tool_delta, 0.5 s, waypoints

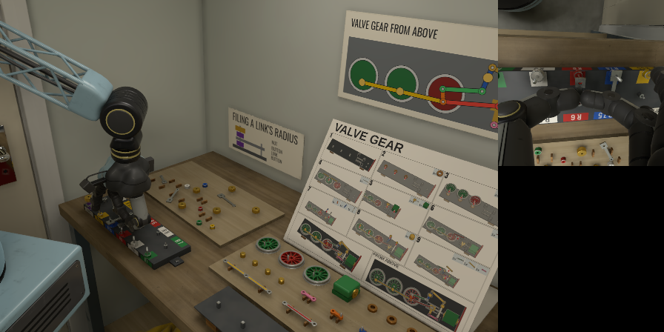R -271 567 869, -11 99 11, -68 -16 72, 0, tips 0 -13 158, 30 96 175, 0 9 160, -30 96 175. Base. Camera 612, 1 44 90, 100 -1 0

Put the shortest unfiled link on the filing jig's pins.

R500499511t500506497i500500500m500491495r500499500 B500500500
